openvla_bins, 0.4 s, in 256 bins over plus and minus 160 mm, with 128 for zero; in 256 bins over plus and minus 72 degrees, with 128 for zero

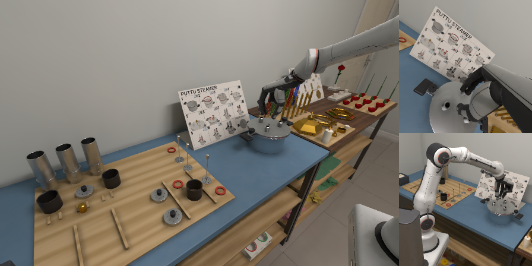R 335 -96 934, -1 86 50, -53 -43 73, 36, tips 21 38 176, 34 95 178, 9 96 178, -14 57 94, -30 56 84. Base. Camera 571, 2 -86 -50

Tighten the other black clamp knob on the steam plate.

150 120 139 129 107 116 68 128 128 128 128 128 128 128 128 128 128 128 128 128 128 128 128 128 128
